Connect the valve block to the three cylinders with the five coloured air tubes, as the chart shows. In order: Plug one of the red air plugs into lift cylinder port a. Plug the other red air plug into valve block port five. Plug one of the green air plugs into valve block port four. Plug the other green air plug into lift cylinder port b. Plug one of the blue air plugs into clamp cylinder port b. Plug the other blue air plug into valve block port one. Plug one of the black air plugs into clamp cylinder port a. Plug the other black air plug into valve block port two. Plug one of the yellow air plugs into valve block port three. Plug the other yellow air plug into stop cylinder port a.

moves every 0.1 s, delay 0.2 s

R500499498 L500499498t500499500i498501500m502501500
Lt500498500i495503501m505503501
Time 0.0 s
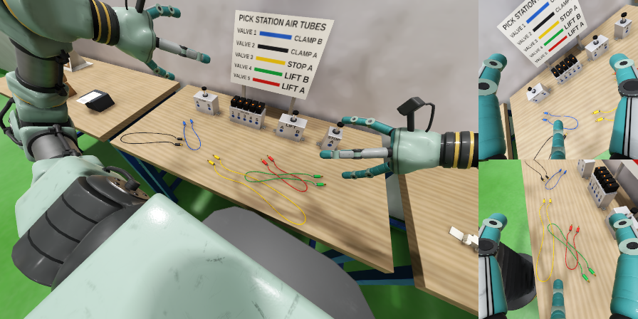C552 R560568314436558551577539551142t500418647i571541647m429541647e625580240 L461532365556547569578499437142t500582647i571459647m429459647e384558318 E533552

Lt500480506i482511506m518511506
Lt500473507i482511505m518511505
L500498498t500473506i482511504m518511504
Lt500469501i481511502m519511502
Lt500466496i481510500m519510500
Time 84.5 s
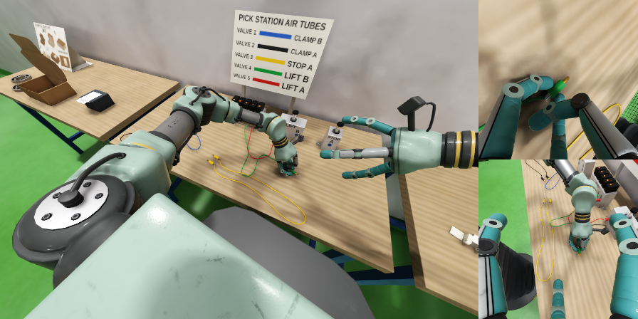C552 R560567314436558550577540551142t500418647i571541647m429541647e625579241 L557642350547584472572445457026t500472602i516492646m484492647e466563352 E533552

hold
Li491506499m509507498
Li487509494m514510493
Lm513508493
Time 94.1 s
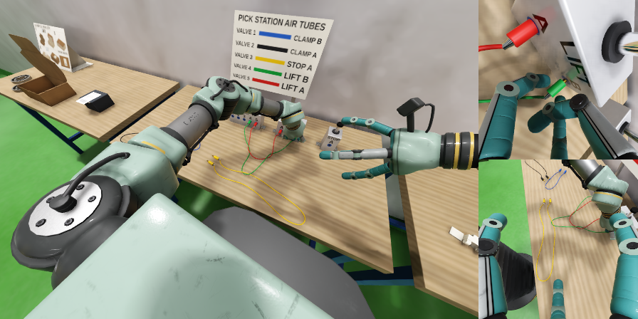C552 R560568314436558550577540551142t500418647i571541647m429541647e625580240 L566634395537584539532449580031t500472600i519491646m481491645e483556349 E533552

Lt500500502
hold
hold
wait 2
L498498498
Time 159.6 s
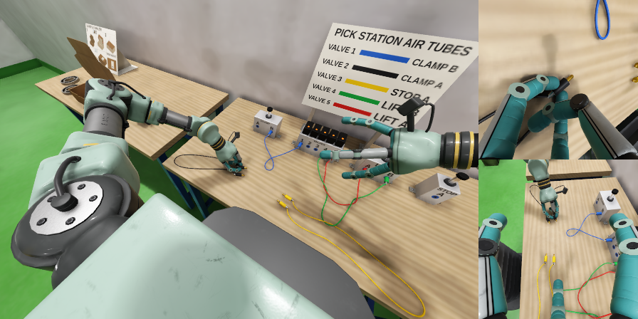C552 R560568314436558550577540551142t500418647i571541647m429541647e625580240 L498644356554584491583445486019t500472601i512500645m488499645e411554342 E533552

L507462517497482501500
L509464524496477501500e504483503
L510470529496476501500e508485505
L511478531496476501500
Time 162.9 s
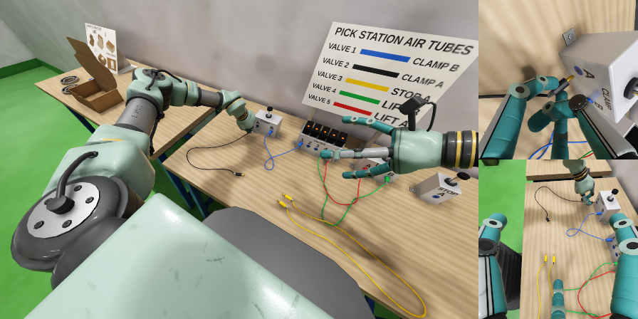C552 R560567314436558550577540551142t500418647i571541647m429541647e625579240 L514634407538586534538452579019t500472601i512499645m488499645e438552352 E533552

L503498504499500501500
L502498503
L503498503
L503498503
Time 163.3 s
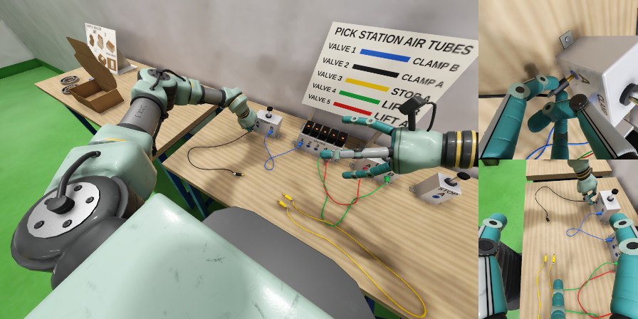C552 R560567314436558550577540551142t500418647i571541647m429541647e625579240 L515634409537587532539454580019t500472601i512499645m488499645e440552352 E533552

hold
hold
hold
hold
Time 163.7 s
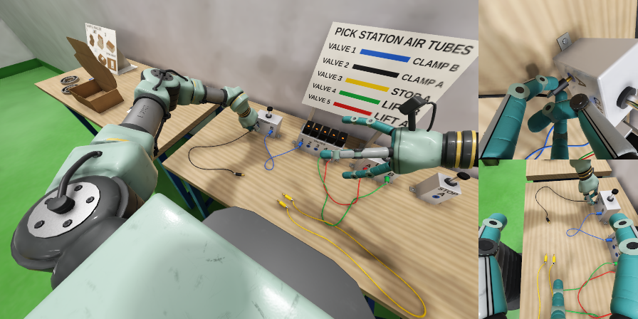C552 R560567314436558550577540551142t500418647i571541647m429541647e625579240 L516633410537587532539454580019t500472601i512498646m488498645e442552353 E533552

hold
L501499500
L502498501501500501500
L503498501505500506500
L504498500509500513500
L505498499512500518500
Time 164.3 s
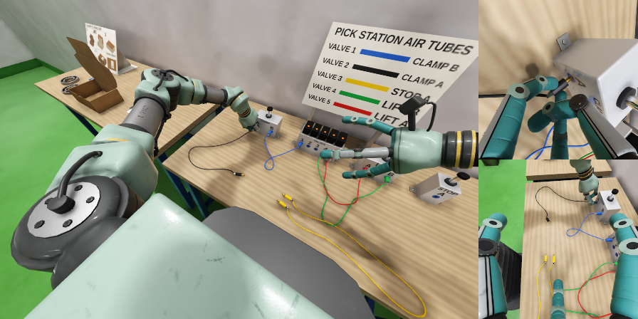C552 R560567314436558550577540551142t500418647i571541647m429541647e625579240 L517634410537587532539454580019t500472601i512498646m488498645e444552353 E533552

L506497499511500518500
L504497501505500507500e519493501
L501497502497500495500
L498498504491500485500
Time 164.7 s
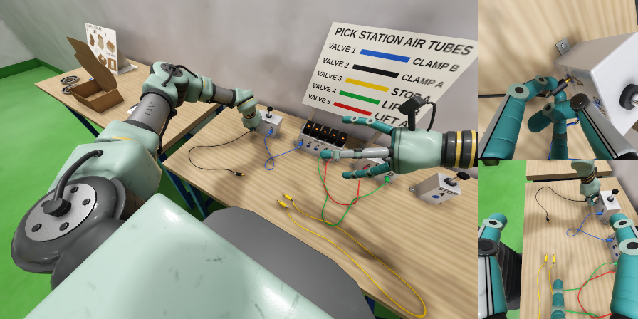C552 R560567314436558550577540551142t500418647i571541647m429541647e625579241 L517634410522588541547453575019t500472601i512497646m489497645e450548354 E533552

L496499504489500482500
L497498503492500485500
hold
hold
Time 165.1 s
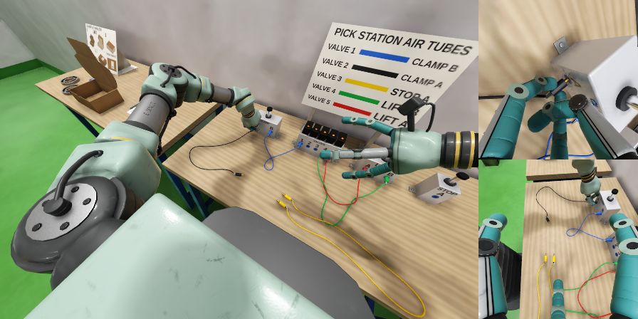C552 R560567314436558550577540551142t500418647i571541647m429541647e625580240 L517634411533588534541454579019t500472601i512496646m488497645e445552353 E533552

hold
hold
Lt500500502i502498499m497498499
Li507496499m493496499
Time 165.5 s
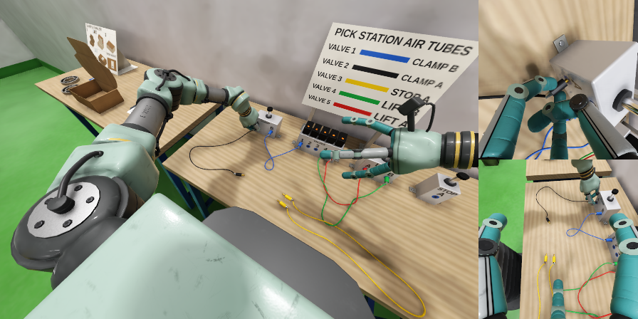C552 R560567314436558550577540551142t500418647i571541647m429541647e625580240 L517634411537587532539454580019t500472601i512496646m489497645e444552353 E533552

Li508496499m493496499
Lt500500499i508496499m492496499
Lt500501497i503497501m497497501
Li499498502m500498502
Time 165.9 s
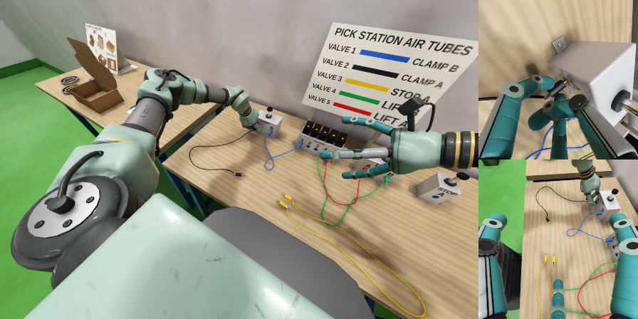C552 R560567314436558550577540551142t500418647i571541647m429541647e625580240 L517634412537587532539454580028t500472603i518493645m483493644e444552353 E533552

Lt500500499i497499502m503499503
Li497500501
Lt500500501
Lt500500501
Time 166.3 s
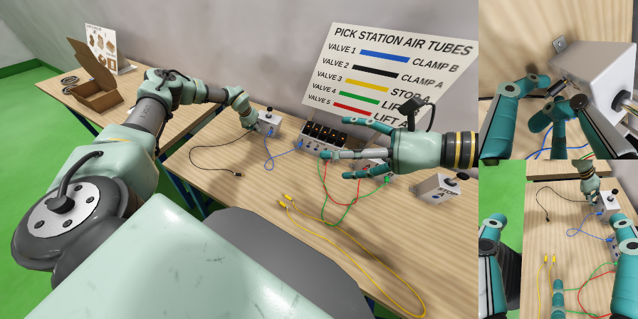C552 R560567314436558550577540551142t500418647i571541647m429541647e625580240 L517633412537587532539454580030t500472600i518490647m482491646e444552353 E533552

Lt500500502i499500500
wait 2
L497500494501500500500
L495500490502500499500
L494500488503500498500
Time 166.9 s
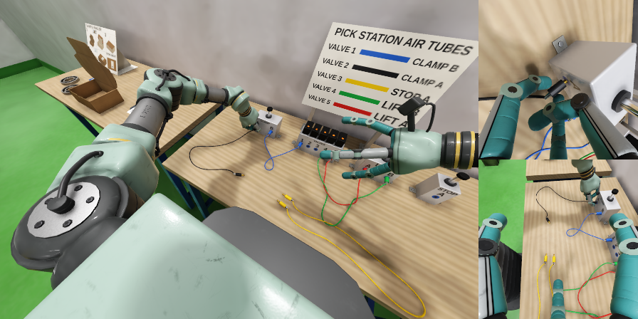C552 R560567314436558550577540551142t500418647i571541647m429541647e625580240 L517634412537587532539454580029t500472602i517490647m483491647e444552353 E533552

L496499490
hold
L499499496
hold
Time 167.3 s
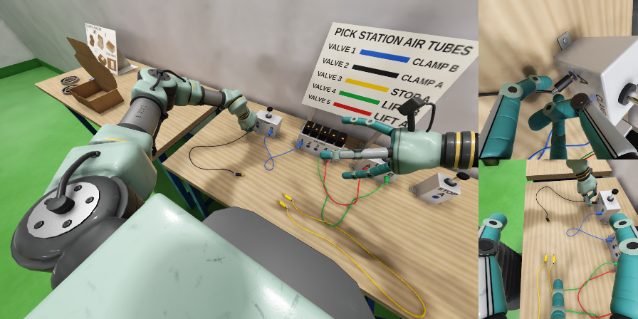C552 R560567314436558550577540551142t500418647i571541647m429541647e625580240 L516634409539585535538451578029t500472602i517490647m483491647e440552352 E533552

hold
hold
hold
hold
hold
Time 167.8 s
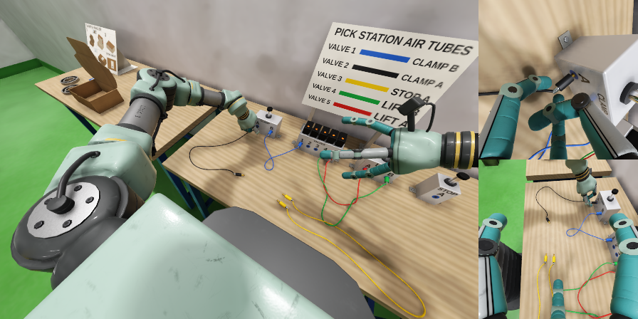C552 R560567314436558550577540551142t500418647i571541647m429541647e625580240 L516634408539585534538451578029t500472602i517490647m483491647e440552352 E533552

L499498499
hold
hold
hold
hold
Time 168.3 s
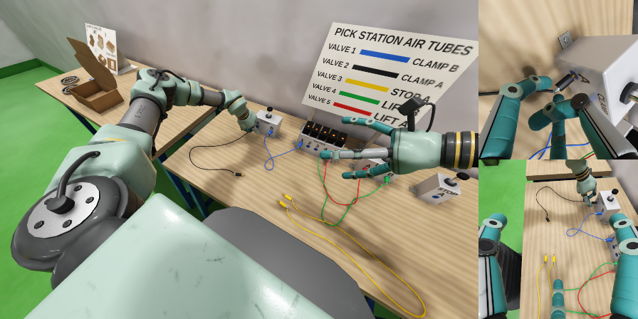C552 R560567314436558550577540551142t500418647i571541647m429541647e625580240 L515634408539585534538451578029t500472602i517490647m483491647e440552352 E533552

hold
Li489506497m511506497
Li489506498
Li489506497m511506497
Li491505497m511505496
